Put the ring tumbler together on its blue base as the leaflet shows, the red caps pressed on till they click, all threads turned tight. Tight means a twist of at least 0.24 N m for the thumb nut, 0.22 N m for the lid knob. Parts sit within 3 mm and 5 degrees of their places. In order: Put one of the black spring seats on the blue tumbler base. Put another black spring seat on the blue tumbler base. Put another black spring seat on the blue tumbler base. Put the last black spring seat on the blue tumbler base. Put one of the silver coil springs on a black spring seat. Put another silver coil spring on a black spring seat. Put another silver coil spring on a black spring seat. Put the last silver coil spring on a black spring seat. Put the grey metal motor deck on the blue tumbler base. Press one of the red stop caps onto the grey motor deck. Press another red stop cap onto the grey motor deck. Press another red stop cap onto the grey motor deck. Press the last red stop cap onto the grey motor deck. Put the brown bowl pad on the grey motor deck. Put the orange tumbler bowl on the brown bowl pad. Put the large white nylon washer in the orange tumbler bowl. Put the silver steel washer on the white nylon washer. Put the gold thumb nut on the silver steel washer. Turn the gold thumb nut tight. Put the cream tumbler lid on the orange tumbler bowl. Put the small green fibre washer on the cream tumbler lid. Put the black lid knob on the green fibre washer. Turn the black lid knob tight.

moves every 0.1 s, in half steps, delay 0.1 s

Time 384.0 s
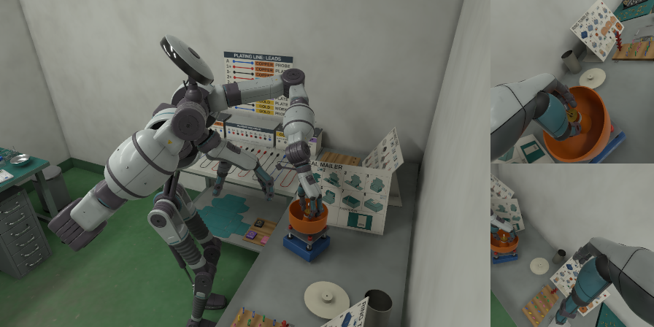C531 R493636450500600500599500489119t521486652i530630654m506630655e379652439 L560728544499600499439500579035t522469653i533413654m509415654e556635674

L503500499501494498500
hold
hold
hold
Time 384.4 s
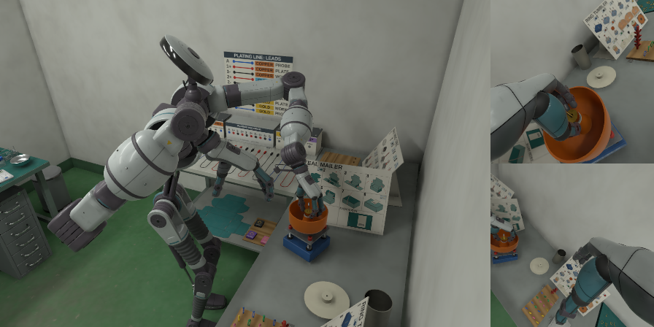C531 R493636449500600500599500489119t521486652i530630654m506630655e379652439 L560728543500600499435500576035t522470653i533414654m509414655e556635673

hold
L501502503
hold
hold
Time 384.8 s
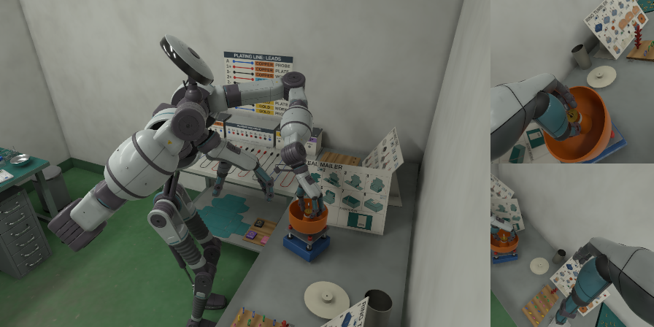C531 R493636449500600500599500489119t521486652i530630654m506630655e379652439 L560728544500600500435500576035t522470653i533414654m509414655e556635673

hold
L500500500500502500500t500497500i500502500m500504500
L500500500500504500500t500494500i500506500m500506500
L500500500500506500500t500495500i500509500
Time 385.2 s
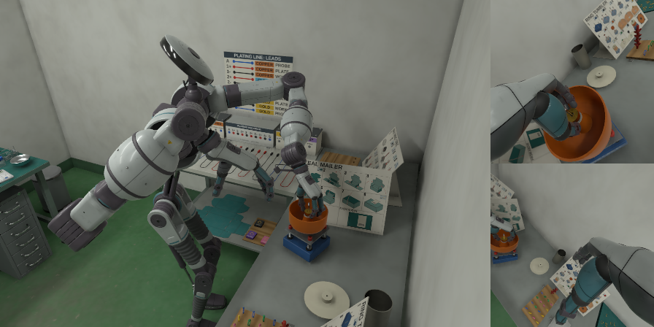C531 R493636449500600500599500489119t521486652i530630654m506630655e379652439 L560728544500600500436500577030t522467653i533416654m509417655e556635674

L500500500500506500500t500496500i500504500m500506500
L501500498500508500500t500495499m500503499
L500500500500512500500t501481494i499508497m499508496
L500500500500522500500t503469489i498514495m499513494e497484505
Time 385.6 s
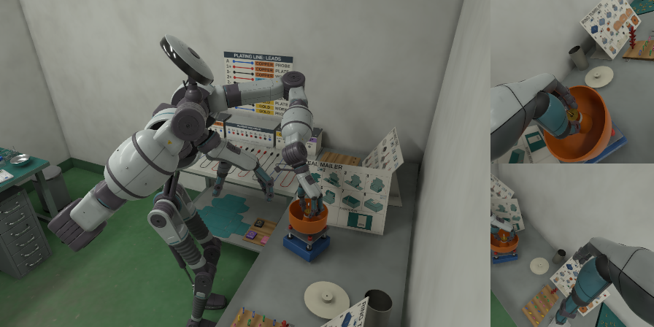C531 R493636449500600500599500489119t521486652i530630654m506630655e379652439 L561728544500600500441500580024t522465653i534419655m509422654e556634674

L500500500500532500500t502476493i499511497m499509496
L501500498500540500500t501475492i498513496m500511496
L499500497499546502500t500471490i498515495m500512495e495454492
L499500497501552503500t500468488i497517495m500513494e493430474
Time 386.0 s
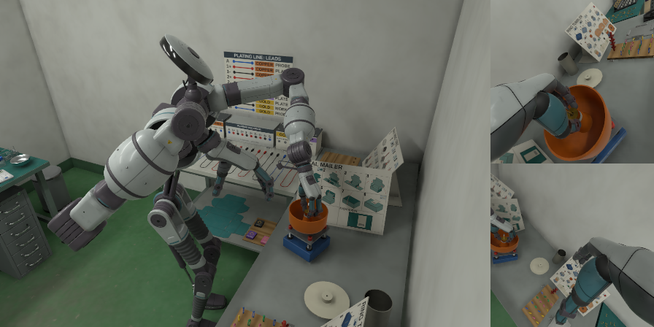C531 R493636450500600500599500489119t521486652i530630654m506630655e379652439 L561728544500600500463500593021t525463653i534419654m508423654e555628674

L500500496499550502500t499467487m500514494
L500498496500546500500t498468488e499490490
L499498494500544500500m500512495e507550514
L499498494499544502500t495469488m500511495e510594528
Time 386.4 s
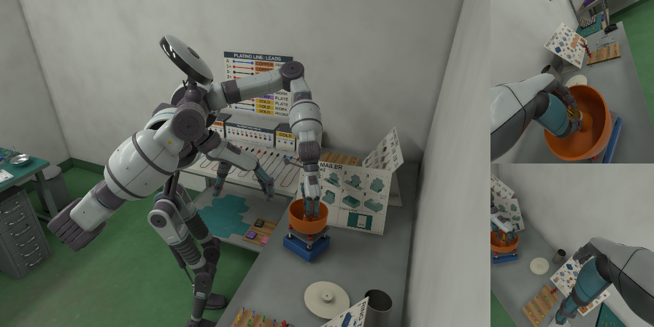C531 R493636449500600500599500489119t521486652i530630654m506630655e379652439 L561728544501600500495500600021t528464653i533420654m508425653e555625672

L498498496499538502500t494471489i499515495m500509496e508600529
L497498498499524502500t492472490m500508497
Lt491473491i498514496
Lt491474491m500507497
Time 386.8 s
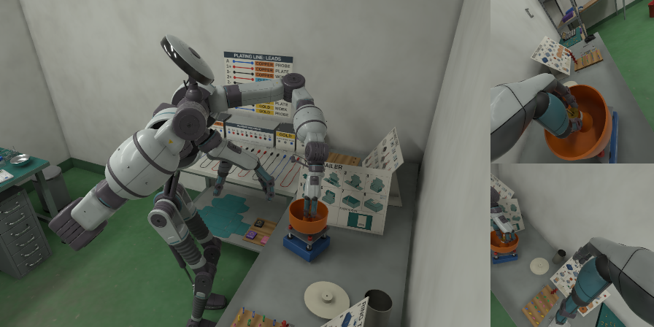C531 R493636450500600500599500489119t521486652i530630654m506630655e379652439 L562728544500600499512501599020t528463653i534420654m508425654e556638676

Lt490475491i498513496
L495500497500500500500t494484495i499508498m501504498
L497500498500496500500t499497500i500501500m500501500
L495498497500490500500t501500500i500499500m500499500
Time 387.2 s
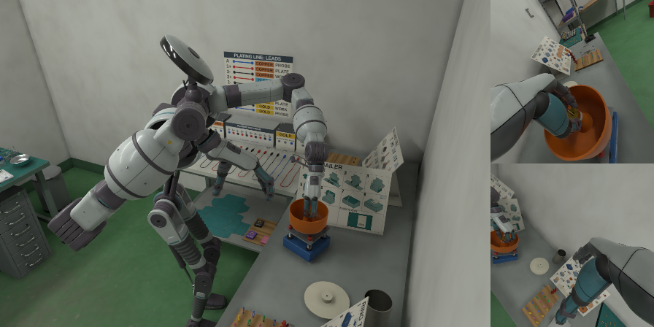C531 R493636450500600500599500489119t521486652i530630654m506630655e379652439 L562728544500600499510501599022t528464653i534420655m508424654e556637676

L495498497500478500500t500501500
L496500500500466500500i500499500m500498500
L496500502500456500500t500499499i500498500e498482503
L494500501500452500500t501502499i500496500m500496500e499528516
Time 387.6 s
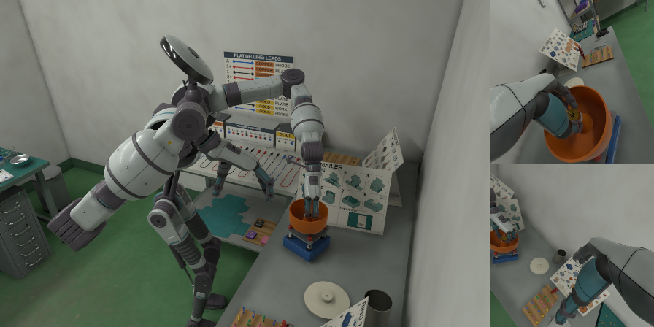C531 R493636449500600500599500489119t521486652i530630654m506630655e379652439 L561728543500600500489500599027t527467653i534418655m507422654e555631675

L497502501500450500500t498503500i500495500m501492500e501568524
L499500502500440500500t495503500i500497500m502491500e501602524
L501502503500424500500e499626513
L502500501499428497500t496500500m501498500
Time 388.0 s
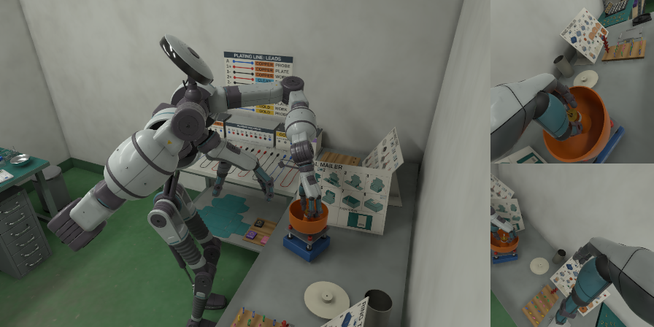C531 R493636450500600500599500489119t521486652i530630654m506630655e379652439 L560729544498600500450499587036t524470653i534414655m509413654e556649680

L504494500499458494500m500501500
hold
hold
L500500500500498500500
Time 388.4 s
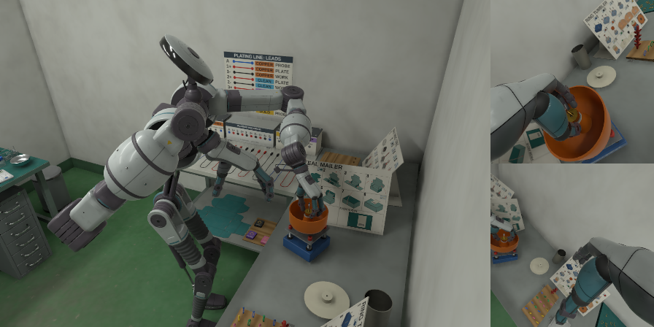C531 R493636449500600500599500489119t521486652i530630654m506630655e379652439 L560728544500600499435500576035t522470653i534414655m509414654e555654679

hold
hold
L501500498500502500500t499497500i500503500m500502500
L500500500500504500500t499494500i500507500m500506500
